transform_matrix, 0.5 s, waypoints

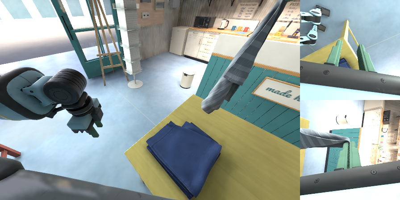R 611 -311 1395, 86 0 -50, 50 0 86, 2. L 349 250 1011, 0 0 -100, 98 17 0, 34. Base. Head 9 43. Camera 172 12 1367, 72 11 -68, 15 -99 0
right matrix: -0.004 0.502 0.865 0.611 1.000 0.002 0.003 -0.311 -0.001 0.865 -0.502 1.395; gripper: 0.002
left matrix: -0.174 0.985 0.001 0.349 0.985 0.174 0.000 0.250 0.000 0.001 -1.000 1.011; gripper: 0.034
base: 0.000 0.000 0.000
head: 0.149 0.749

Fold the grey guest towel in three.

right matrix: -0.004 0.501 0.865 0.611 1.000 0.003 0.003 -0.311 -0.001 0.865 -0.501 1.395; gripper: 0.000
base: -0.012 -0.026 -0.085
